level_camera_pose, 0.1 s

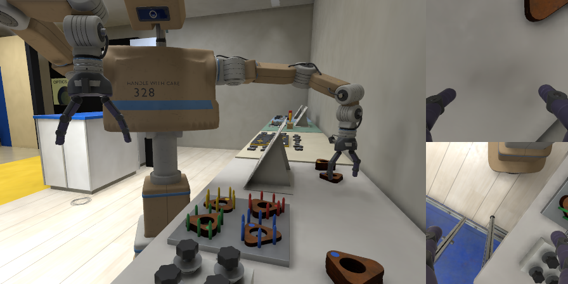R -279 85 563, 0 100 0, 98 0 21, 126, tips 0 -74 146, 0 74 147. L 500 283 895, -1 100 0, 96 1 29, 99, tips 0 58 146, 0 -58 146. Base. Camera 352, 0 17 99, 100 0 0
R430521391500600500598500521126t500500500i500500500 L625571474499600500596501529099t500500500i500500500 B500500500

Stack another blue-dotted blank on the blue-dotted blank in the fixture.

L631572489500600500595500533099
